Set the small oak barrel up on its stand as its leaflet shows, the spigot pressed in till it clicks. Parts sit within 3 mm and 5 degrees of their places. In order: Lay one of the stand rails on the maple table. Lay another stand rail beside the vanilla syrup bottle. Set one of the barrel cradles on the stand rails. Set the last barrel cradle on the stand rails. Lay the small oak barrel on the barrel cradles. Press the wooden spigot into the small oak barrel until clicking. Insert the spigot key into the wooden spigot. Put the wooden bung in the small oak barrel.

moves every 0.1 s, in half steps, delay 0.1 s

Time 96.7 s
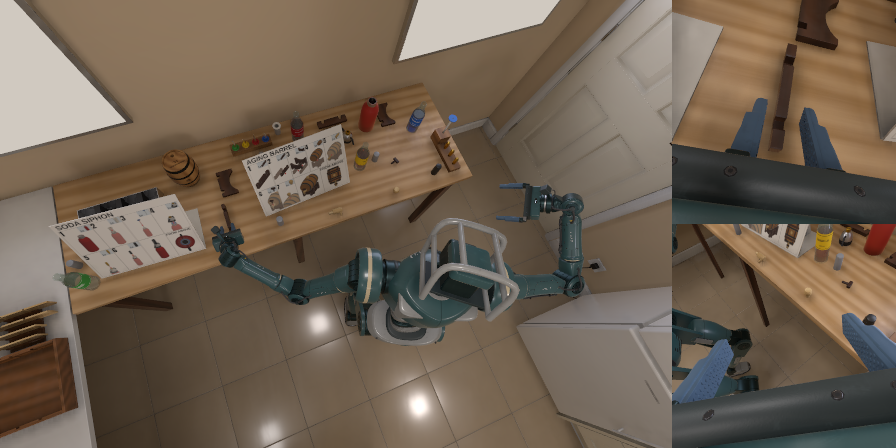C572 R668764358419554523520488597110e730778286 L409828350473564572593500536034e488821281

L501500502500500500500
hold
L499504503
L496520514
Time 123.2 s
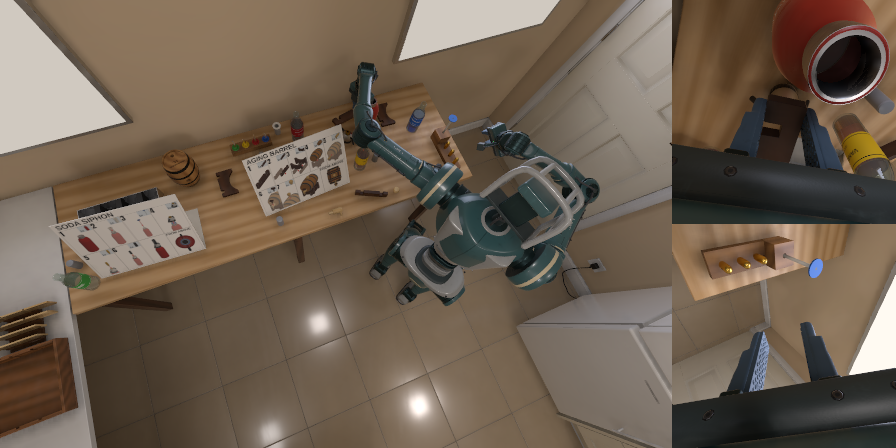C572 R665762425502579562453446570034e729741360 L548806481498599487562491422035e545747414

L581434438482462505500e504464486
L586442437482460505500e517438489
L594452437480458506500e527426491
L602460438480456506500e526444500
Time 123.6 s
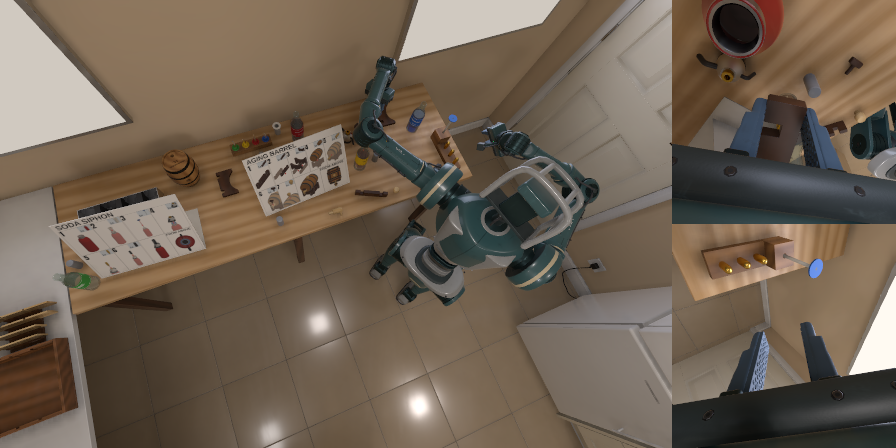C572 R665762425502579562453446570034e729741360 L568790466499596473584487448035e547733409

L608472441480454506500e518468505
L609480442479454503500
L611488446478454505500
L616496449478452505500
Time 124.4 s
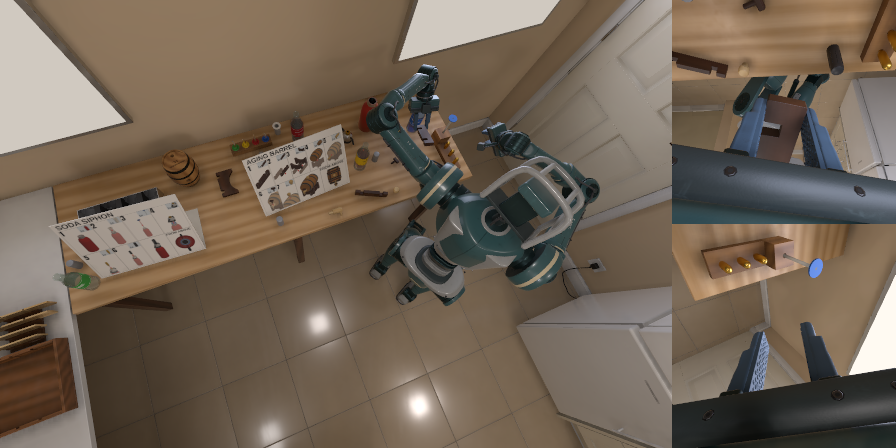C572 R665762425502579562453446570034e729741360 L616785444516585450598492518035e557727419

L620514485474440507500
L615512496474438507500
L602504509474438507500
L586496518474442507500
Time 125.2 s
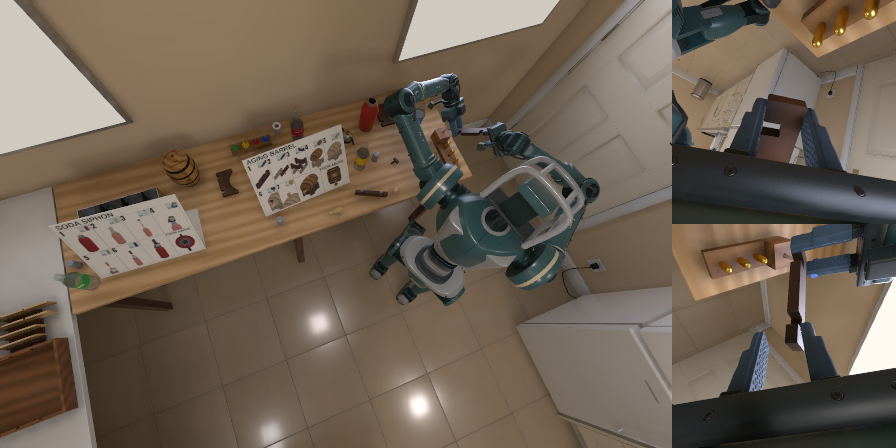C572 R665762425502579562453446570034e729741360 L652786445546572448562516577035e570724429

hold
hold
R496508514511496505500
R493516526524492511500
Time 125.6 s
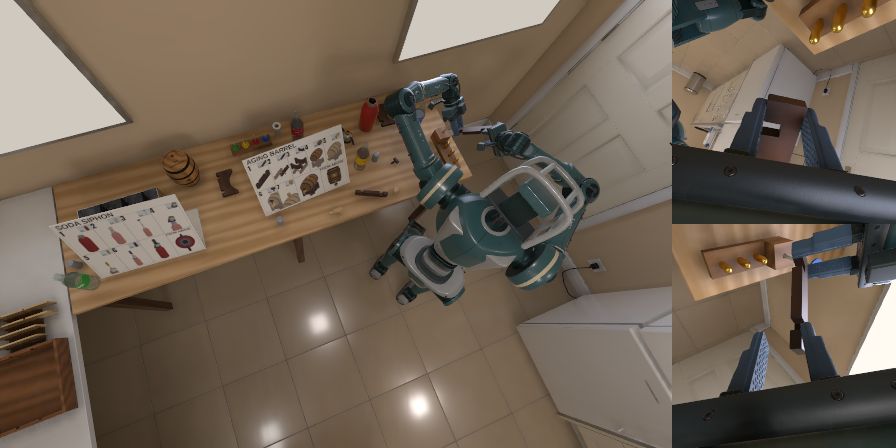C572 R665762425502578563453445569034e730742360 L652786445547572449561516578035e570724429

R491520528530492512500
R491520528528492511500e524546496
R491520528517494506500
R494524527
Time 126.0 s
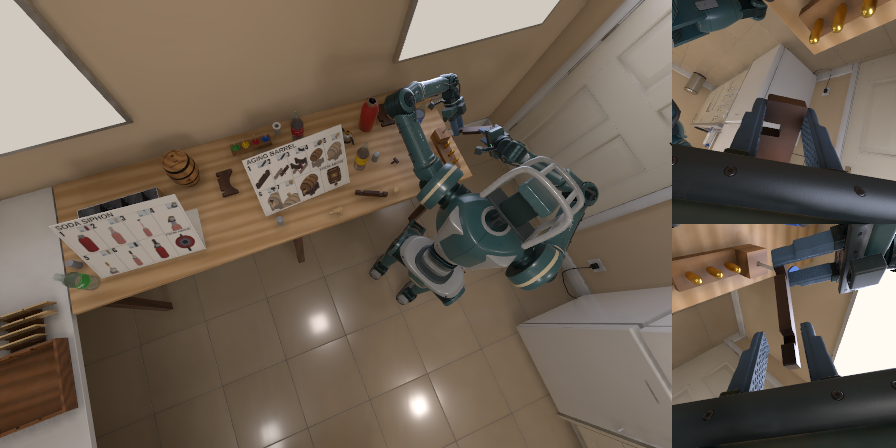C572 R663766430492565576454430555034e734749359 L652786445547572449561516578035e570724429

R496524528
R496522528
R499516521
R498512513
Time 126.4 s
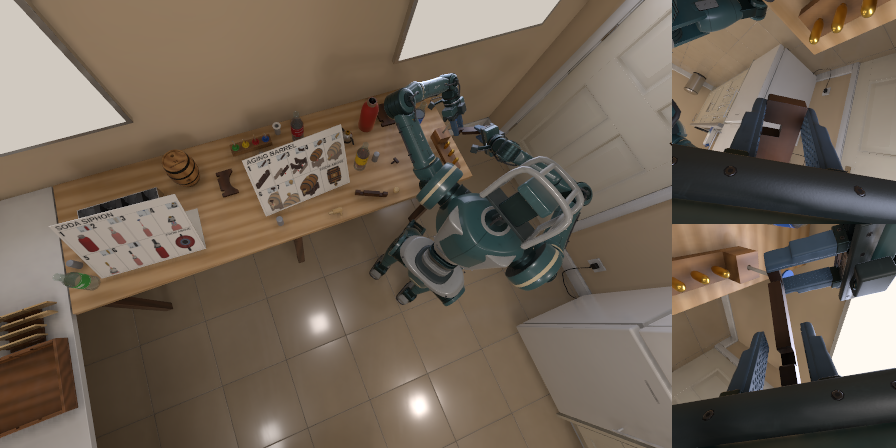C572 R662771437491563577454429553034e732752361 L652786445547572449561516578035e570724429

R500506507
hold
R500500500
R500500500500500500466
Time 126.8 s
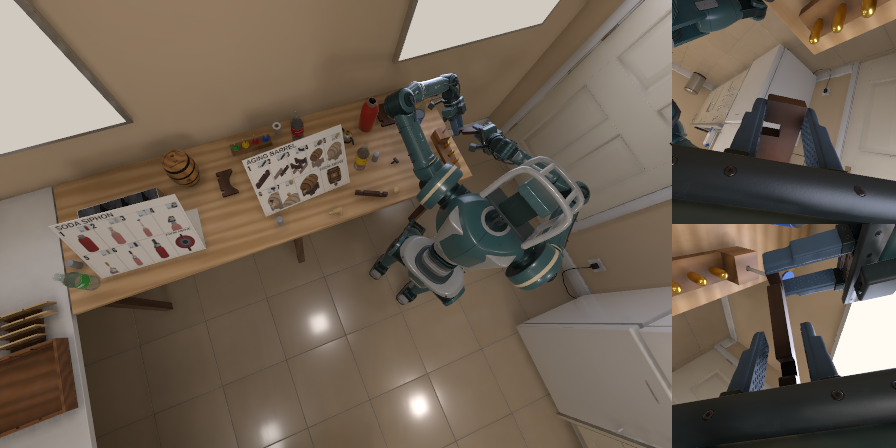C572 R662772439491563577454429553034e732753362 L652786445547572449561516578035e570724429

hold
hold
hold
hold
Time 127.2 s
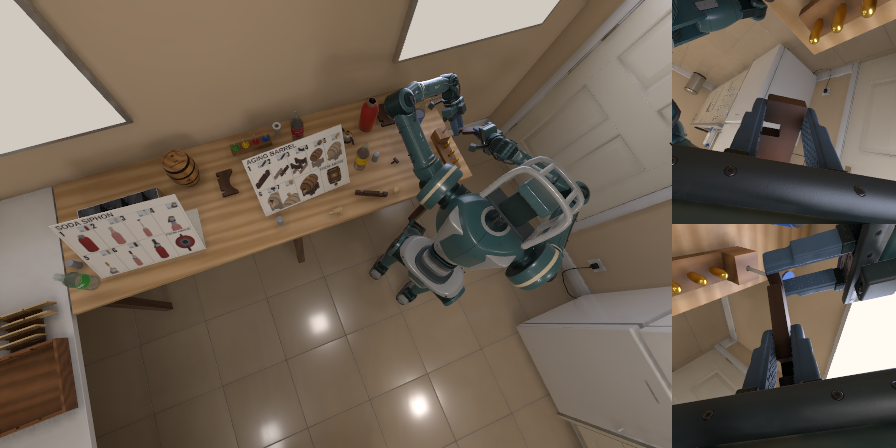C572 R662772439491563577454429553014e732753362 L652786445547572448561516578035e570724429

hold
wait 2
L500500500500500500519
hold
hold
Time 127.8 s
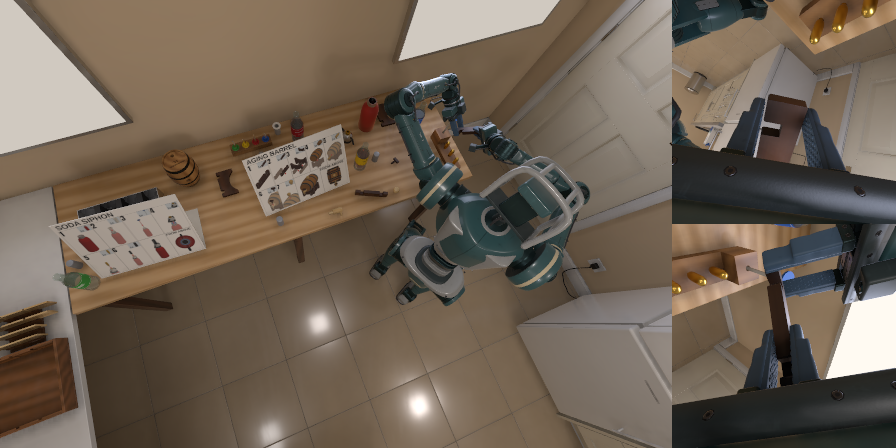C572 R662772439491563577454429553014e732753362 L652786445547572448561516578047e570724429

hold
hold
hold
R500494493 L491486511
R502486482 L473458530
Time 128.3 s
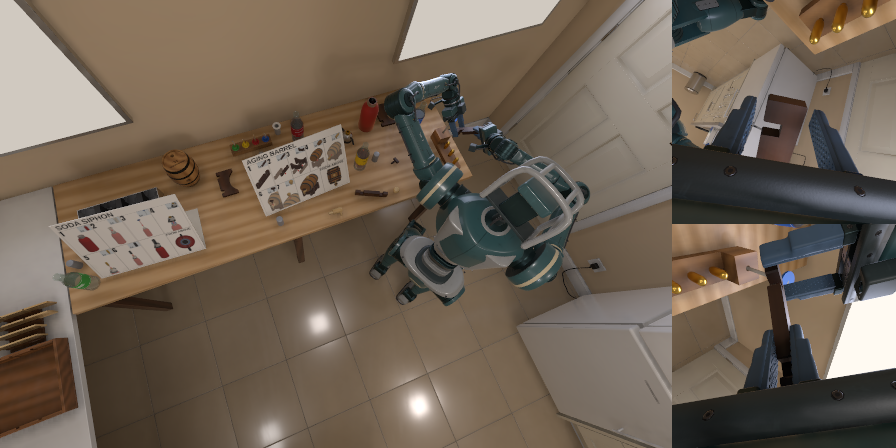C572 R662772439491563577454429553014e732753362 L652786445547572448561516578054e570724429

R502484482 L466446538
R502492489 L472456532
L479470525
L486478517
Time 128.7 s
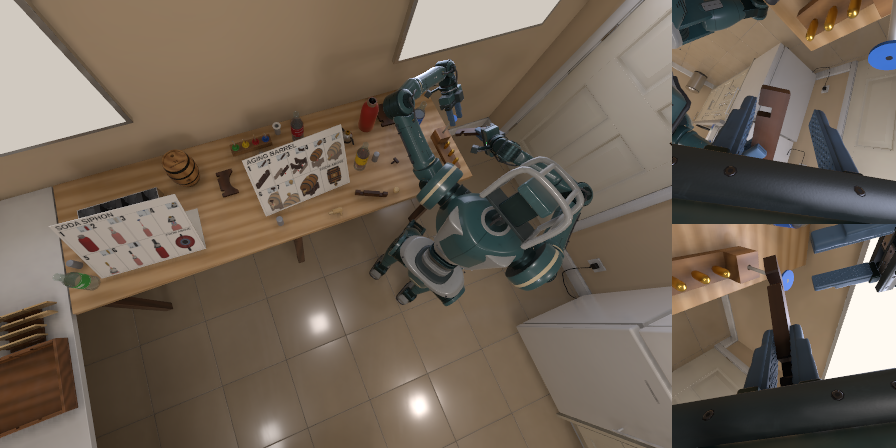C572 R663770436491563577454429553014e733752361 L645775453547572448561516578054e569723427

L492486509
L496494502
hold
hold
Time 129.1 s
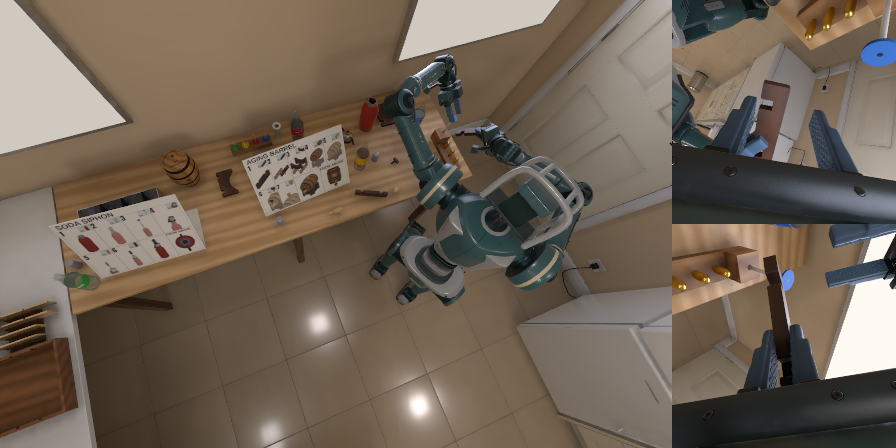C572 R663770436491563577454429553014e733752361 L644773454547572448561516578054e569723427

hold
B498500503
B495502513
B491505527
B486508541
B481511552
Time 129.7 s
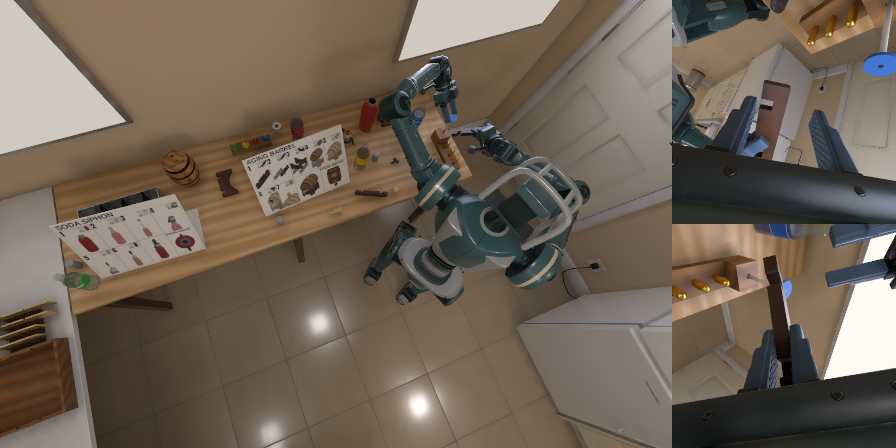C572 R654770436487563576451429550014e726752366 L634773453549572451557516581054e558723420

B477512561
B476513567
L500500500 B474513572
B474513573
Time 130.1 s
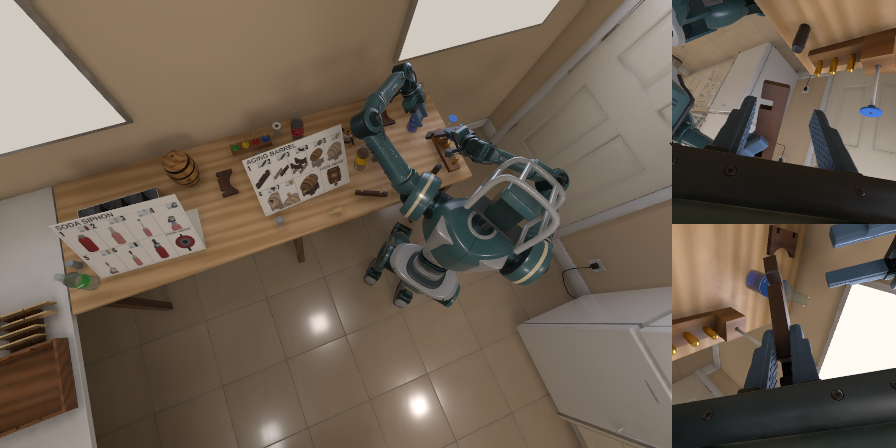C572 R622770432473563572443429540014e705752378 L599773445558572461540516590054e530723397

B474513572
B476512567
B478511560
B482510551
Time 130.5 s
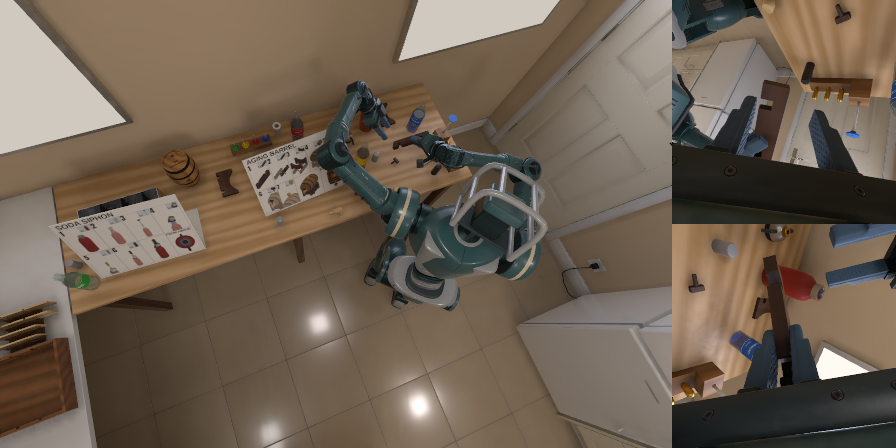C572 R592770422460563566436429529014e687752384 L567773431564572473522516596054e511723374

B487508539
B491505525
B496502512
B498502508
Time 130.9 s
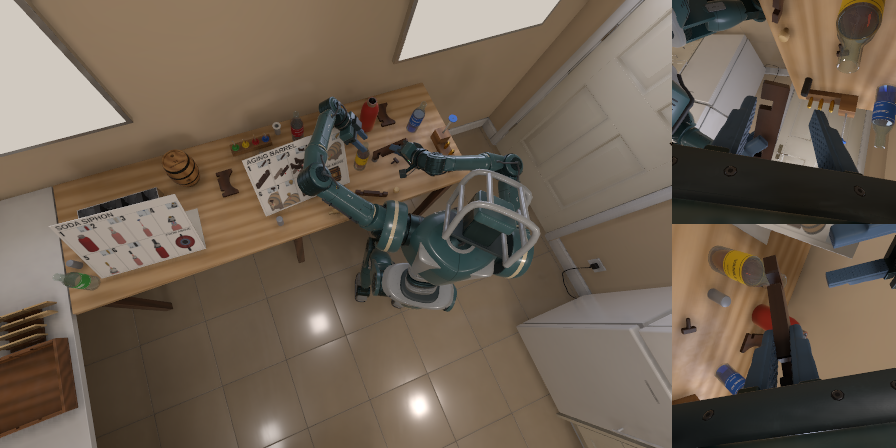C572 R573770412451563560433429520014e672752387 L547774418567572482510516598054e499723355

R501500502 B497506516
B494511531
B491516545
B489520556
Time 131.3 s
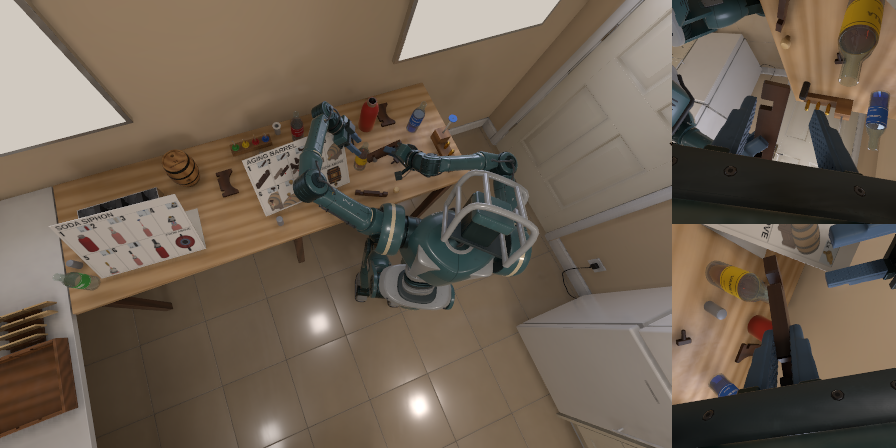C572 R566770410448563558432429517014e666752388 L540773414568572485505516599054e494723348

B487523564
B486524570
B485525573
B485525573
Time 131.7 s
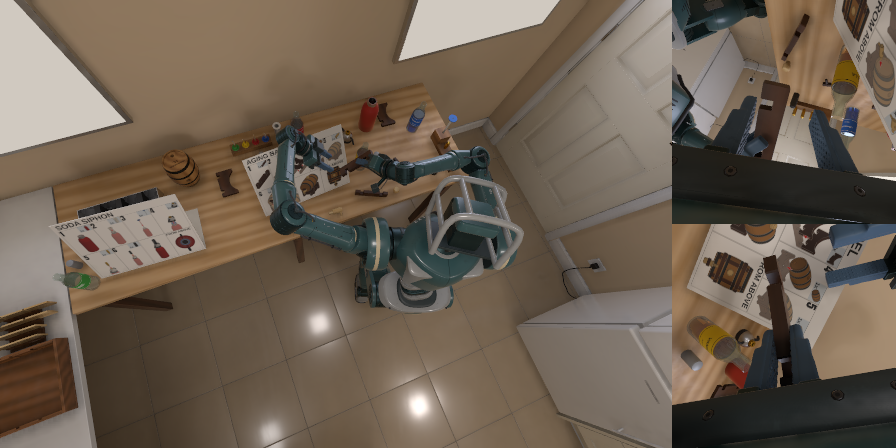C572 R537770395438563547430429504014e640752393 L511774394570572498487516598054e479723321

B486524570
B487522564
B489519555
B491515544
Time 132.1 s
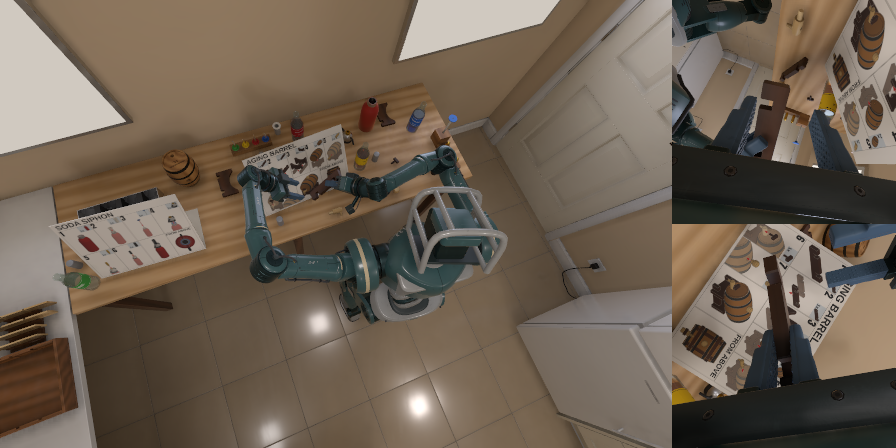C572 R509770372430563533431429489014e610752392 L484774365569572513466516593054e468723287

B494511532
B497506518
hold
hold
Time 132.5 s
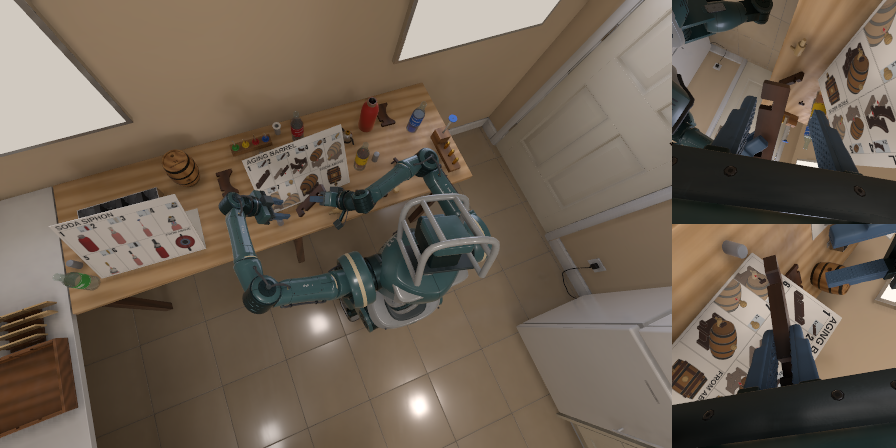C572 R498770358427563526432429482014e596752389 L473773349567571520457516589054e465723271

hold
hold
hold
R520510515496502501500
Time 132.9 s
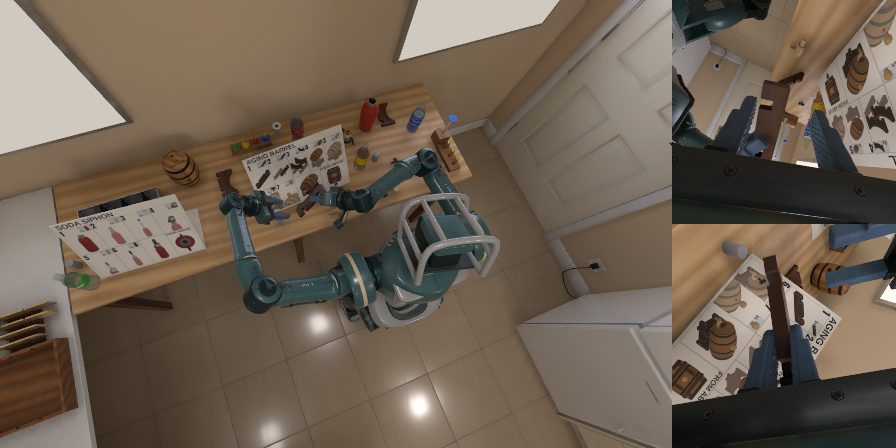C572 R498770359427563526432429482014e596752389 L473773350567572519457516589054e465723271

R542520531488504501500
R568526553478508501500
R585528565467512504500
R592532572463516505500
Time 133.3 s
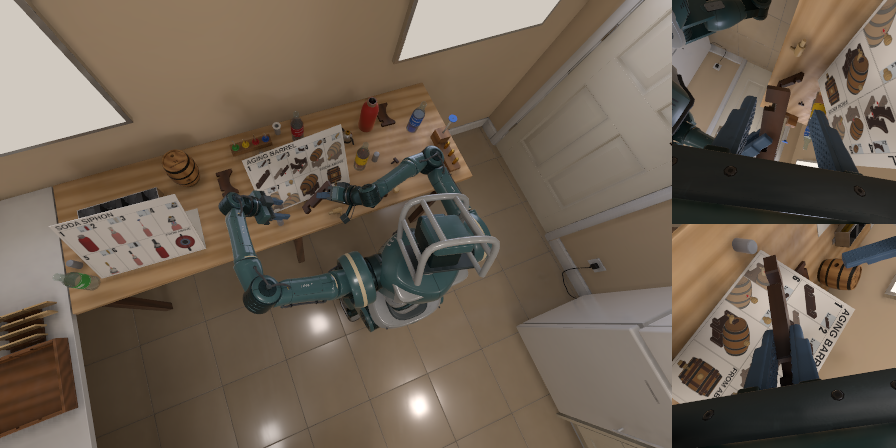C572 R507773365427565522432427491014e606757395 L473773350567572519457516589054e465723271

R594534572459518503500
R592536570457520503500
R592540568455522504500
R590546568453526506500
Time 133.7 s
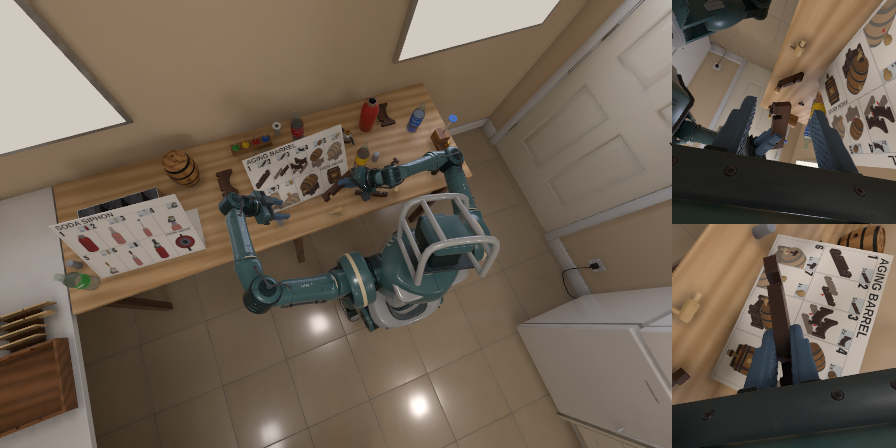C572 R529782382427567511437427526014e638773401 L473773350567572520457516589054e465723271

R588552567451528506500
R583560565451530504500
R581568562449534504500
R573574558449536506500
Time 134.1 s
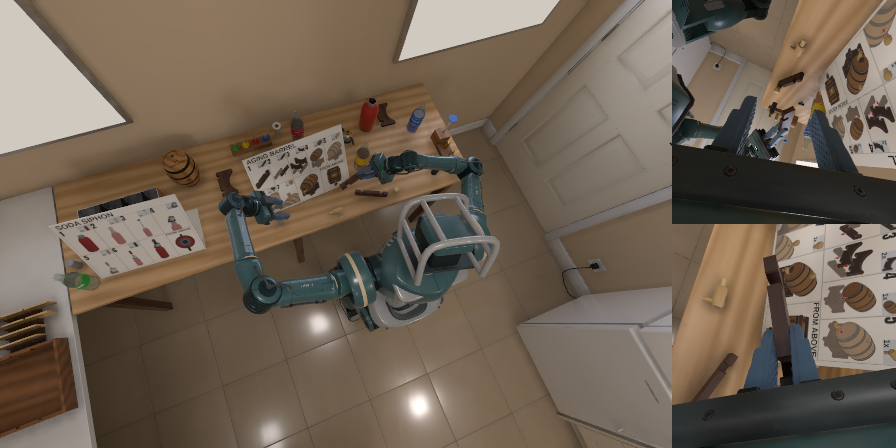C572 R546792395426567503447439559014e657782397 L473773350567572520457516589054e465723271

R570584555449540506500
R563594548449542504500
R553600541451544502500
R542604533454546500500
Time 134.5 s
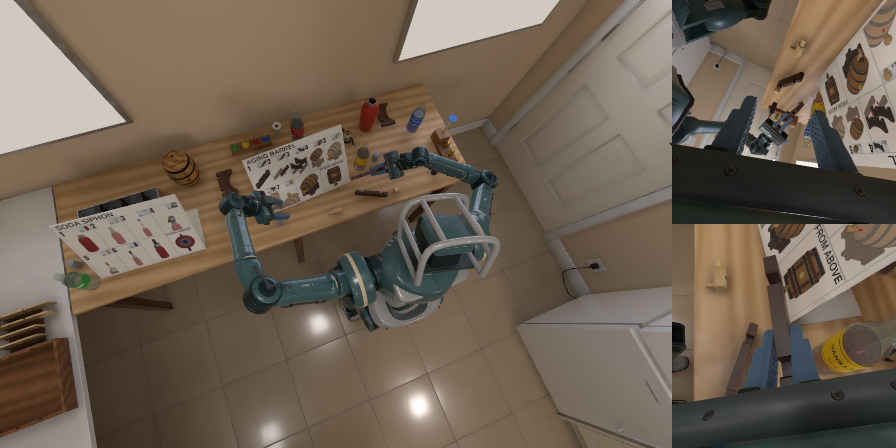C572 R563813409423564499476472593014e676792385 L473773350567572520457516589054e465723271

R533602526460544499500
R520578515472532499500
R511550507482520500500
R504524502492510499500
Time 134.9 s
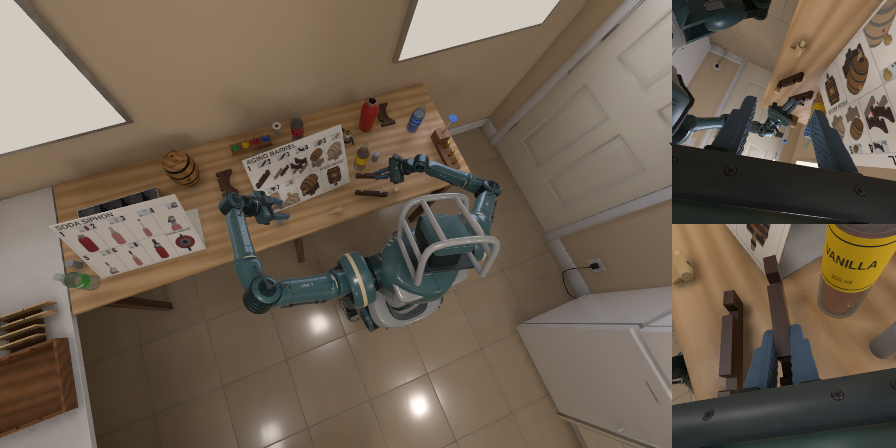C572 R568830413423564503501496600014e679796381 L473773350567572519457516589054e465723271

R500508500
hold
hold
R500510504
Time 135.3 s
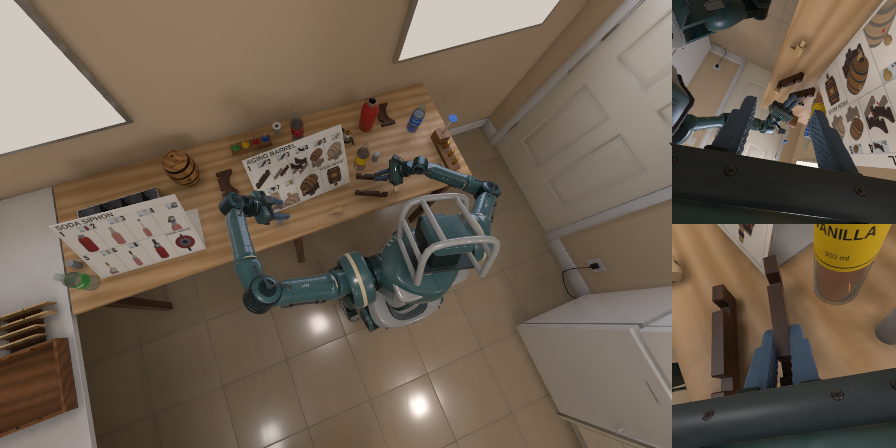C572 R569834414424565504506500600014e679797380 L473773350567572519457516589054e465723271

R500522504500500502500
R500526502
R500522500
R500516500
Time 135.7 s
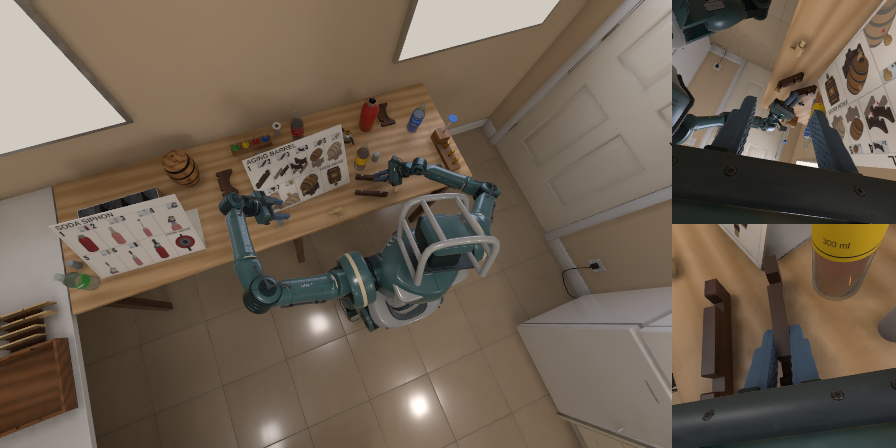C572 R569837414423564504506500600014e679799380 L473773350567572519457516589054e465723271

R500512500
hold
R500508500
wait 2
R500508500500500500521
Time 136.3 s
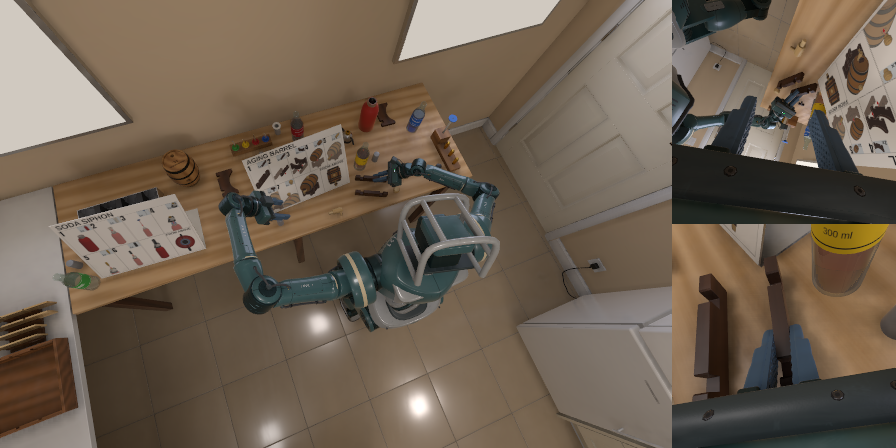C572 R569839415423564504506500600014e678800379 L473773350567572520457516589054e465723271

hold
hold
hold
hold
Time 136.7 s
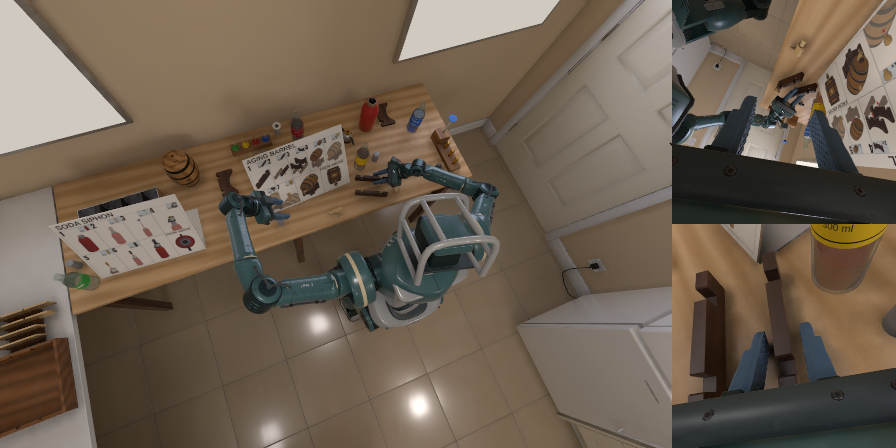C572 R569840415423564504506500600035e678800379 L473774350567572519457516589054e465723271

R500500500
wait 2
R500484500 L504500502512506503480
R500466500 L505500507527512507500
R500454502 L511502509543518511500
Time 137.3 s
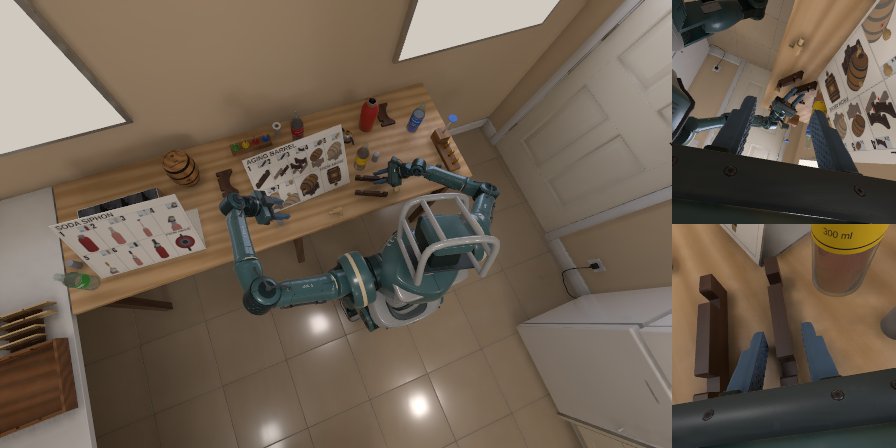C572 R569836414423564504506500600035e679799380 L474773350566571523460506592045e465725268

R506448503500504498540 L517502512552524517500
R533440508499530492540 L524502517558526517500
R564438522500556488540 L528502520558526517500
R573446558501568490540 L536500521558526517500
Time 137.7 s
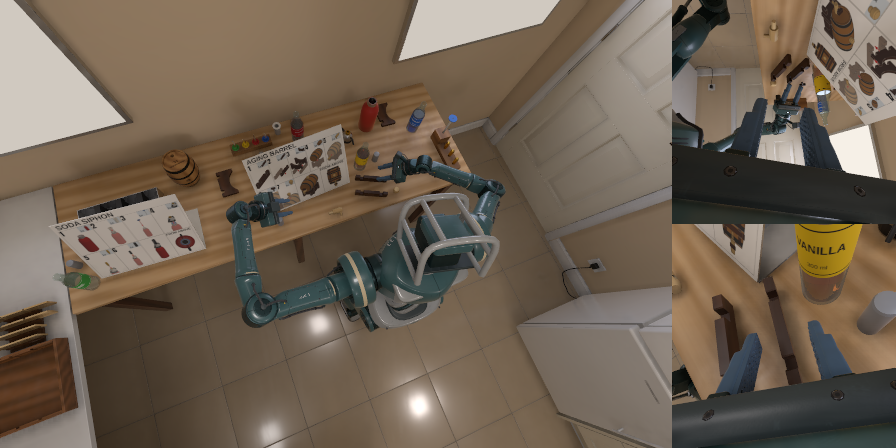C572 R574826416427567515520500598052e682794380 L478774353563567538477469592034e463733261

R565462593501570494536 L539500523558526517500
R552478617500566496500 L545504526558526517500
R540492628500558498500 L549504524557526515500
R532504633502554500500e456512529 L557502527559526515500
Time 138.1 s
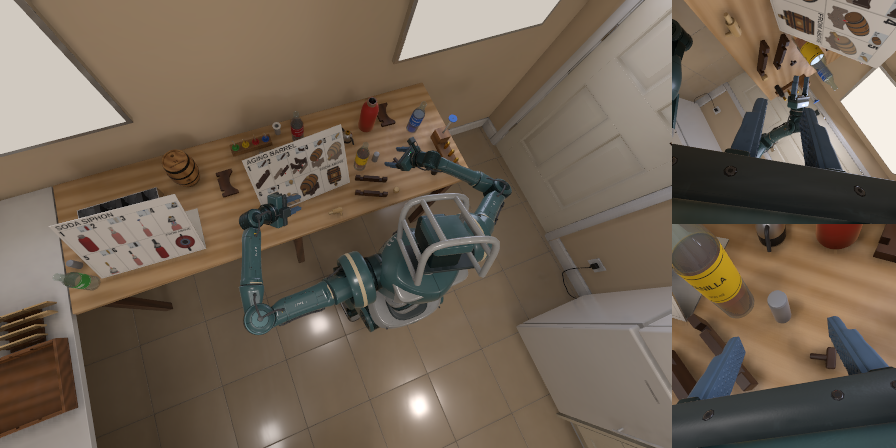C572 R588818440449570550568497573093e683791381 L488775359565553554504427568034e460747255

R524514634502552502500 L563504530558526517500
R514522633504548502500 L569504531558526517500
R508528628506544503500 L573504531558526517500
R501534623505542505500 L580506534560526518500
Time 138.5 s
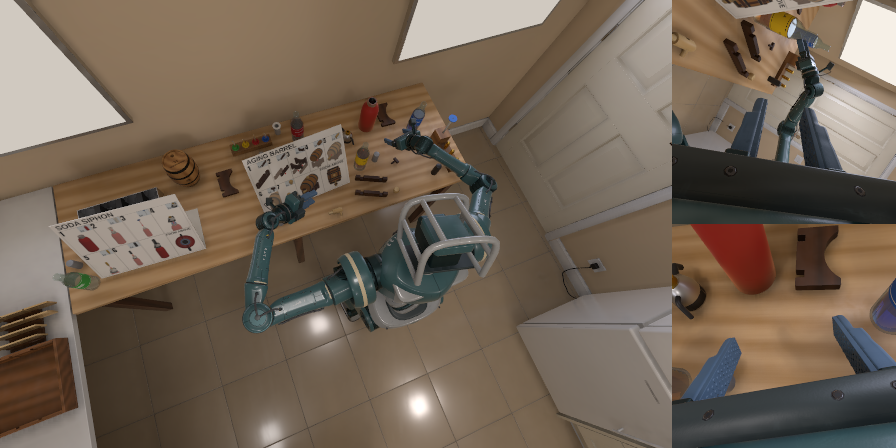C572 R592822469469567567590498544093e669795388 L503776366571537561525407528034e458756258

R496534610505538505500 L588508537559526515500
R494530582506528503500 L596510540559526515500
R494520552504518500500 L602512541558524517500
R495512524502508500500 L604510539553522515500
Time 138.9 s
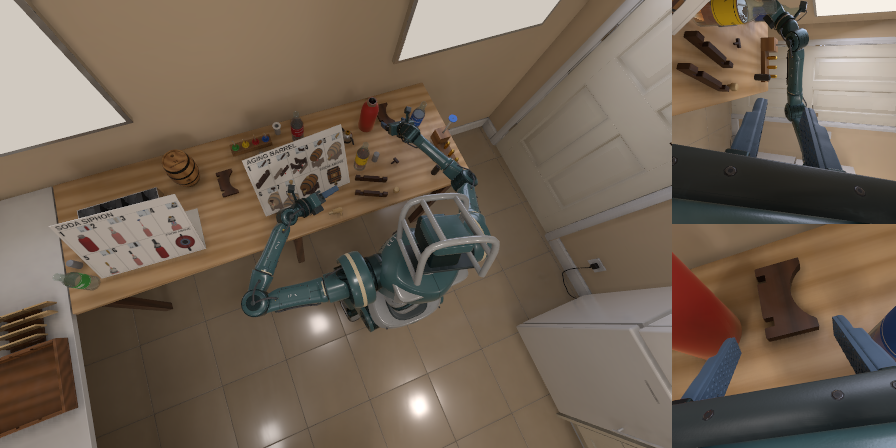C572 R591827486481565574597500524093e656797392 L521778373578522559536408485034e455770268

L596508538545520512500
L573508529531514510500
L546508520515506506500
R500500500 L521506509506502503500
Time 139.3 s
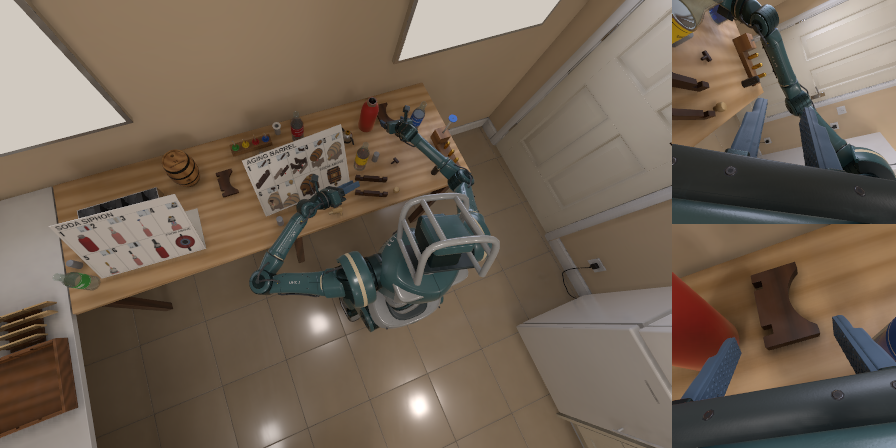C572 R591828488483564575597500523093e652797393 L540779381584512553540421454034e457789288

R500500500 L506502503
hold
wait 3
L498500502
R502500502
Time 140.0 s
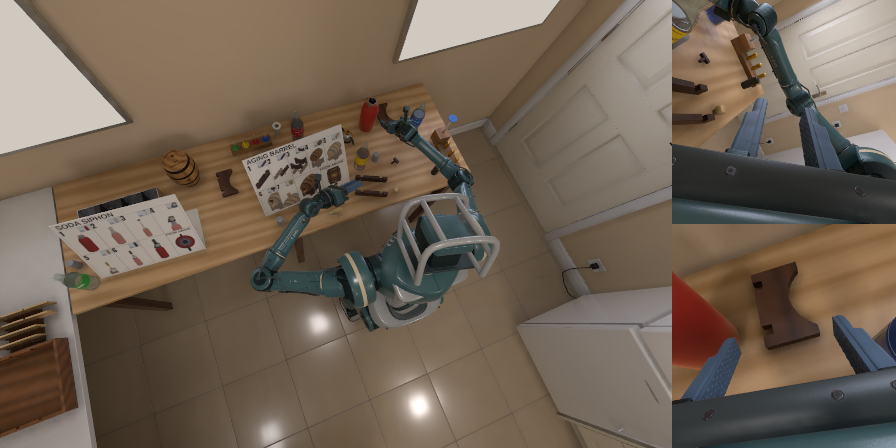C572 R591828488483564575597500523093e652797393 L541780381584512553540421454034e457790289

L500500502
R500500500
hold
hold
R497524510500502502500
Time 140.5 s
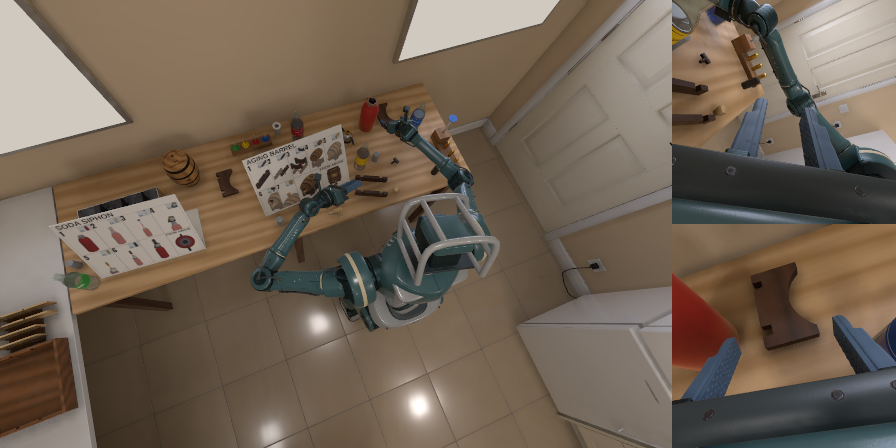C572 R591828488483564575597500523093e652797393 L541780382584512553540421454034e458790290

R494546519
R491554521500502502500
R494548519
R494536513
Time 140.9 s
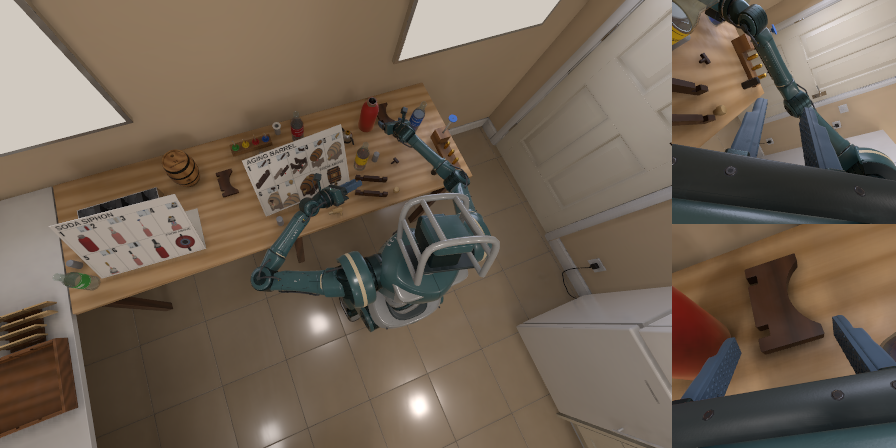C572 R590837492483564575598501521093e645799393 L541780382584512553540421454034e458790290

R495522507
R500508504
R500502502500502500500
hold
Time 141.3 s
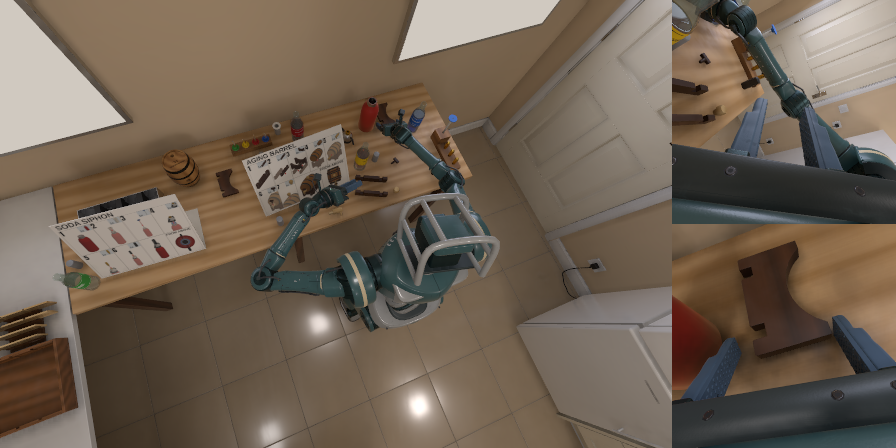C572 R589842494483564575598501521093e643800393 L541780382584512553540421454034e458790290

R500500500500500500460
R500500500500500500460
R500500500500500500460
R500500500500500500460
